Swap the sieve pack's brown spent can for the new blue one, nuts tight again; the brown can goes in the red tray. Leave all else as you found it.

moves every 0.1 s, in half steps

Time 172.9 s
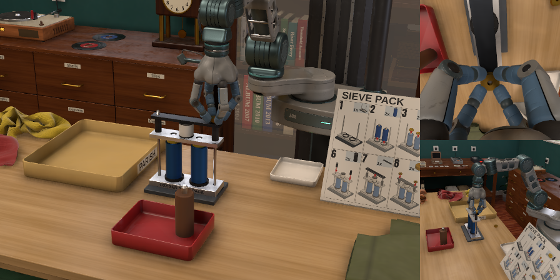C523 R503633610500600500598500522022t500480656i520500657m500521656r480500657e531559677

R500498500500610500500i474500485m500477486r525500485e498500499
R500498500500612500500t500517491i472500483m500474484r527500483
R500498500500612500500t500518490i471500482m500473484r528500482
R500498500500612500500
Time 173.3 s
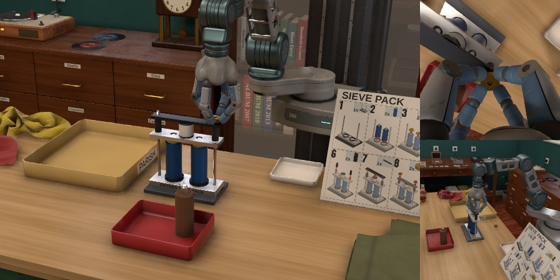C523 R503633610500600500582500442021t500480656i520500657m500521656r480500656e531558676

R500498500500610500500r528500483
R500498500498610499500m500473483r529500482
R500498500500612500500i470500481
R500498500500612500500
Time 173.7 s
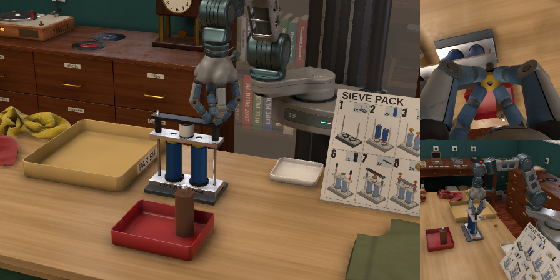C523 R503633611500600500512500401021t500480656i520500656m500520656r480500656e532557676

R500498500500610500500
R500498500500610500500
R498498499500612500500
R498498499500612500500
